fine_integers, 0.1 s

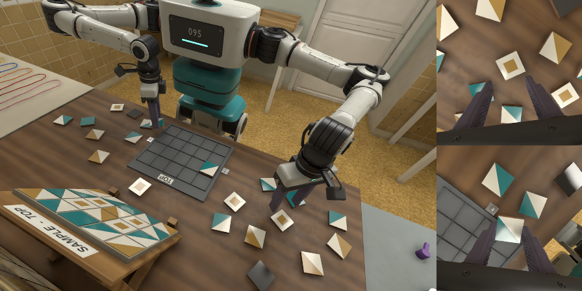R 330 -58 62, 0 0 -100, -86 -50 0, 47. L 440 453 55, -1 -1 -100, 66 -75 0, 62. Base. Camera 792 361 555, -66 -24 -71, -42 90 9
32954,-5841,6202,27219,-15637,62,4685,44030,45268,5537,29388,11003,-153,6185,0,0,0

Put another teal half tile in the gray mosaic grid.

31686,-1613,6112,25871,-17872,22,3711,44701,50589,5472,28509,13240,-6,6185,-10,3,1
